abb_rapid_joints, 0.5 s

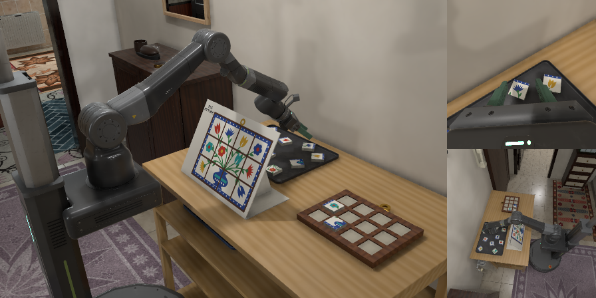R joints 1 74 47 127 -23 71, 868 -50 86, 66 -33 -67, -48 -88 -4, 60. Torso joints 517. Base. Camera -316 -1230 854, 49 75 -45, 82 -57 -6
MoveAbsJ [1.4,74.0,46.6,127.3,-23.2,71.1], vmax, fine, tool0;
g_MoveTo 59.8;
Set_torso [516.6];
Set_base [0.0,0.0,0.0];

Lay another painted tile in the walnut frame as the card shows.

MoveAbsJ [-5.6,74.4,49.8,127.0,-20.0,67.9], vmax, fine, tool0;
